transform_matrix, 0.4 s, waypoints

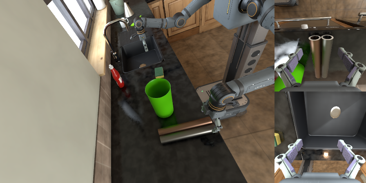R 641 -216 105, 0 0 -100, 0 -100 0, 106. L 452 555 69, 14 0 -99, 1 100 0, 106. Camera 653 847 783, 15 -65 -74, -94 13 -30
right matrix: 1.000 0.000 -0.002 0.641 0.000 -1.000 -0.002 -0.216 -0.002 0.002 -1.000 0.105; gripper: 0.106
left matrix: -0.991 0.014 0.136 0.452 0.014 1.000 -0.001 0.555 -0.136 0.001 -0.991 0.069; gripper: 0.106

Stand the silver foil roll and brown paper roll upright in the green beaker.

right matrix: 1.000 0.000 -0.001 0.642 0.000 -1.000 -0.001 -0.216 -0.001 0.001 -1.000 0.105
left matrix: -0.989 0.023 0.144 0.456 0.022 1.000 -0.005 0.557 -0.144 -0.002 -0.990 0.019
